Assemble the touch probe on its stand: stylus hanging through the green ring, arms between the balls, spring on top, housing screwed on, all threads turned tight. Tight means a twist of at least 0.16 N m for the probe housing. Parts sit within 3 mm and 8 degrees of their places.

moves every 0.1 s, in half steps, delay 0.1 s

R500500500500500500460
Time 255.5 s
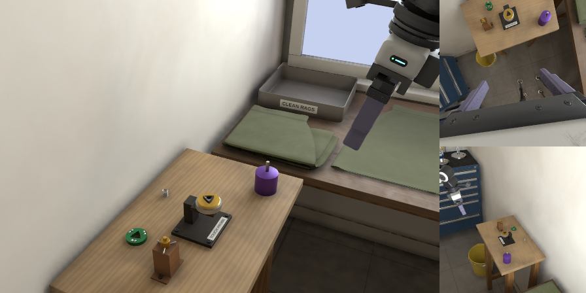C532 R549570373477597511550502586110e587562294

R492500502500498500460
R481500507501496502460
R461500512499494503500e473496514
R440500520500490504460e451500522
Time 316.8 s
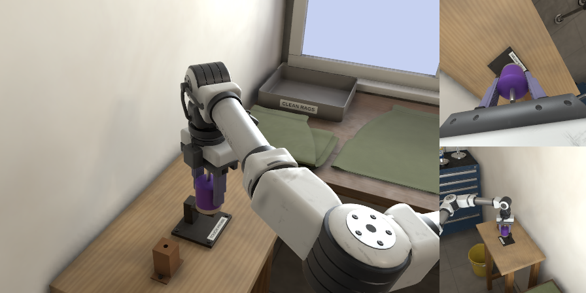C532 R495630408500600500546500411051e537587330

R501500502500586500500e500502500
R501500502500578500500e505480497
R500500500500576500500
R500500500500576500500
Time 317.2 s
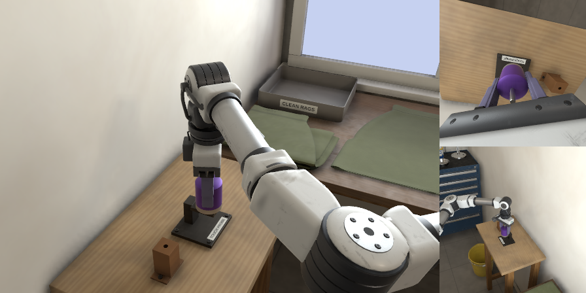C532 R495630408500600500491500400051e537586330

R502500499500578500500
R500500500500580500500
R500500500500574500500
R500500500500548500500
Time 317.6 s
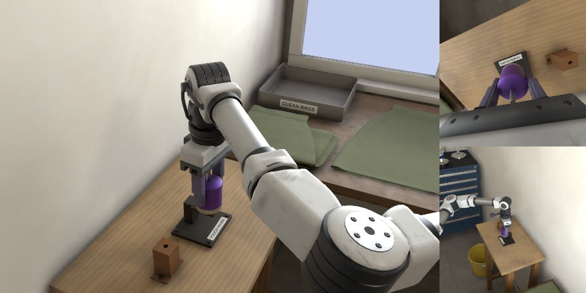C532 R495630408500600500441500419052e537587330

R500500500501520502500
hold
hold
R500500500500504500523
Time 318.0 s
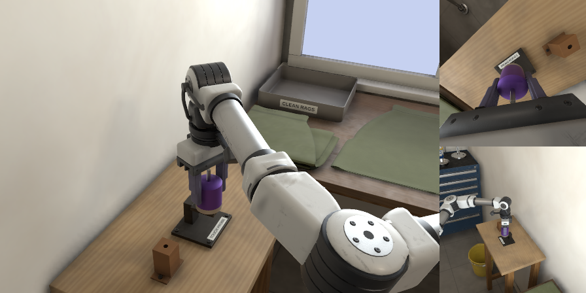C532 R495630408499600500426499433051e537588330

hold
hold
hold
hold
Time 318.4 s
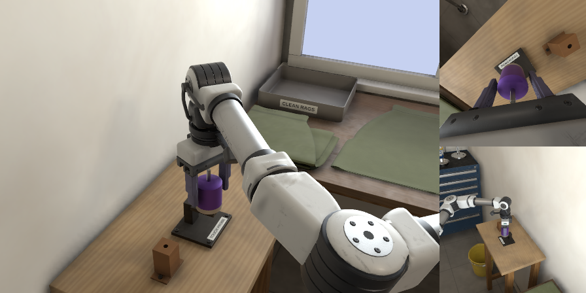C532 R495630408499600500425499433073e537588330

hold
R500498500
R500492500
R500480500
R500464500
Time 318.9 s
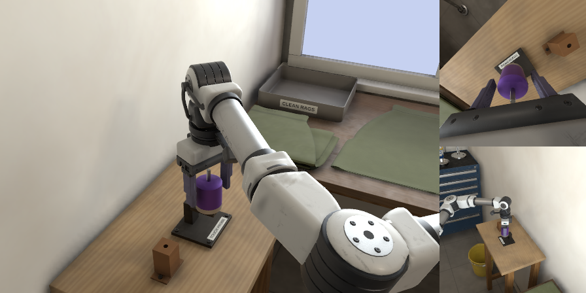C532 R495629408499600500425500434074e537587330

R500448500
R502434499
R504430500500500504500
R510432497504500514500
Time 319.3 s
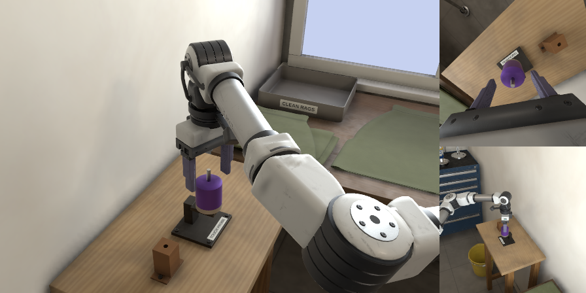C532 R495619408499600500425499434074e538583331

R518440494507500524500
R527448491512500535500
R533456489514500543500
R532462488515500545500
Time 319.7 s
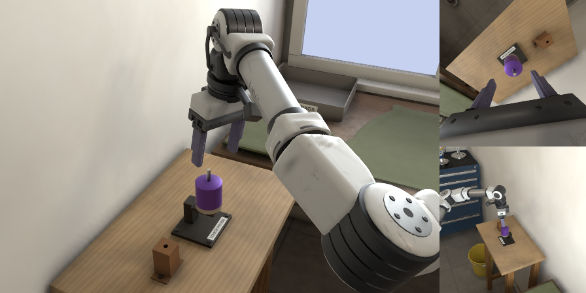C532 R499605407482598505426490434074e543576325

R529468490512500539500
R522478494510500529500
R514486496506500518500
R505494497502500508500
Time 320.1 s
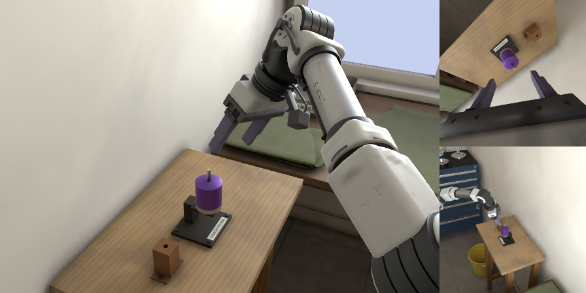C532 R505598405455588514431475432074e551575314

hold
hold
hold
hold
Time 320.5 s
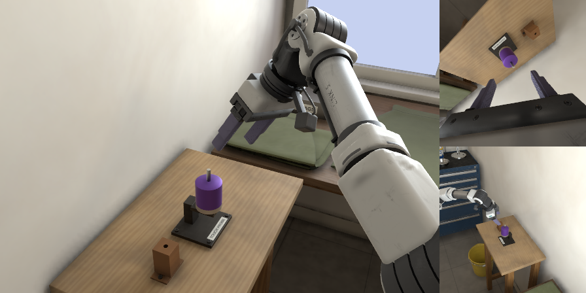C532 R506597405451586515432473432074e552576312

hold
hold
hold
hold
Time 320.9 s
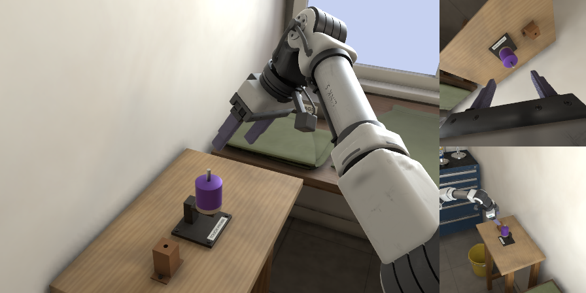C532 R506598405452586515432473432074e552576313

hold
hold
hold
hold
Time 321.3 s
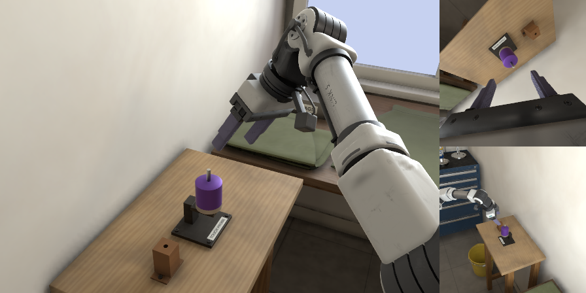C532 R506598405452586515432473432074e552576313

done
